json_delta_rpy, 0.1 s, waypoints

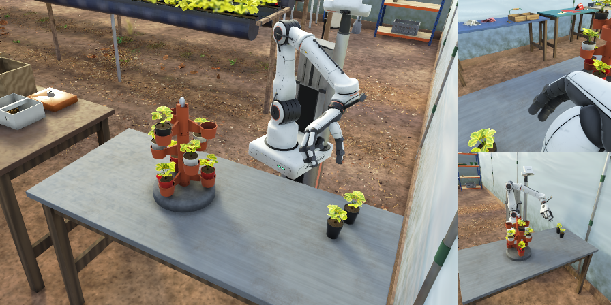R 347 410 224, 30 51 -81, 87 -48 2, 80, tips 21 16 177, 34 117 178, 9 117 178, -14 57 94, -30 55 85. Base. Camera 1424 971 967, -61 -59 -53, -72 70 4

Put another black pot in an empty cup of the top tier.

{"arm": {"position": {"x": -48.2, "y": 48.7, "z": -38.8}, "rotation": {"roll": -0.5, "pitch": 1.4, "yaw": 3.2}, "thumb": {"thumb_x": 0.1, "thumb_y": -0.3, "thumb_z": 0.0}, "index": {"index_x": 0.0, "index_y": 0.2, "index_z": 0.0}, "middle": {"middle_x": 0.0, "middle_y": 0.2, "middle_z": 0.0}, "ring": {"ring_x": -0.1, "ring_y": 0.8, "ring_z": -0.9}, "little": {"little_x": 0.5, "little_y": -0.1, "little_z": 0.1}}, "base": {"forward": -0.3, "left": 0.5, "turn_left": 0.0}}
